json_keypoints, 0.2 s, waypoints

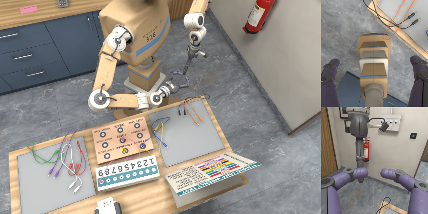R 368 -143 318, 23 97 -4, 97 -23 3, 20, tips 0 -19 130, 0 18 131. L 347 -19 266, 0 0 -100, 0 -100 0, 126, tips 0 75 146, 0 -74 147. Base. Camera 607 -865 1310, -22 42 -88, 86 52 3
{"right": {"points": [339.8, -259.7, 322.9, 348.5, -138.5, 317.8, 387.0, -147.7, 318.8], "thumb": [0.0, -18.5, 129.8], "index": [0.0, 17.7, 130.5]}, "left": {"points": [346.7, -18.8, 385.9, 346.6, -91.7, 265.8, 346.6, 54.4, 266.0], "thumb": [0.0, 74.6, 146.0], "index": [0.0, -74.0, 146.6]}, "base": [0.0, 0.0, 0.000]}

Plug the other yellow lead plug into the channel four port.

{"right": {"points": [340.6, -260.2, 329.0, 347.4, -139.1, 320.3, 385.9, -147.6, 321.8], "thumb": [0.0, -18.4, 130.3], "index": [0.0, 17.5, 130.4]}, "left": {"points": [346.7, -18.8, 385.9, 346.7, -91.6, 265.8, 346.7, 54.5, 266.0]}, "base": [0.1, 0.1, 0.000]}
